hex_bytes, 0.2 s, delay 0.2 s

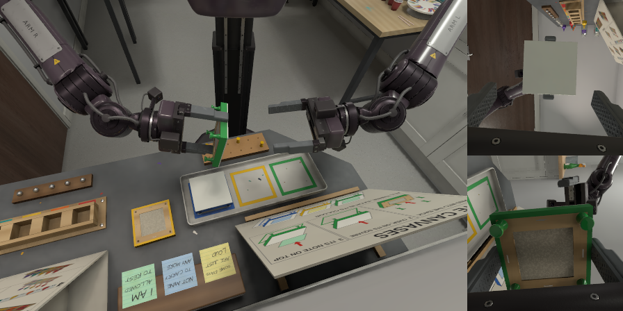R -26 394 322, 98 21 1, 21 -98 5, 98. L 99 376 330, -98 18 -1, -1 -10 -100, 110. Base. Camera 1415, 2 83 56, 100 -2 0

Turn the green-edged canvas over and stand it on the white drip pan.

7F786E8847347E78232E97DB81583A80A743798000800800800
